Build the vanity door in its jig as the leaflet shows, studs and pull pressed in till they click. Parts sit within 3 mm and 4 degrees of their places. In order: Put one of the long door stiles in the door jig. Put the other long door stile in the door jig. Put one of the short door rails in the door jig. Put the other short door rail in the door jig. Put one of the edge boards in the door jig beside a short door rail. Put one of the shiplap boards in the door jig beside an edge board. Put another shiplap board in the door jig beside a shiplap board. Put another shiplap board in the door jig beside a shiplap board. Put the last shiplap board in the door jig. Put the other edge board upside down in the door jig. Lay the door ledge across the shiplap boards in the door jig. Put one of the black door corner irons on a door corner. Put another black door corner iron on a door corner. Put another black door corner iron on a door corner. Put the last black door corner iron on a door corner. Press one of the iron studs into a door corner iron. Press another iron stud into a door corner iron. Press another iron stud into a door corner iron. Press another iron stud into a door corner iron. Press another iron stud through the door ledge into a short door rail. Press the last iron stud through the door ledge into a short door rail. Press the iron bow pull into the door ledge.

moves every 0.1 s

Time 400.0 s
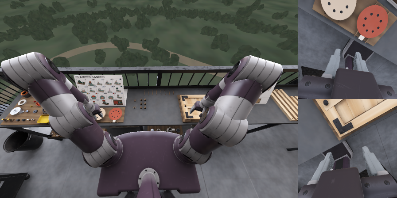C558 R589672326500600500595500469070e573551303 L409672320500600500593500537034e422549303

done
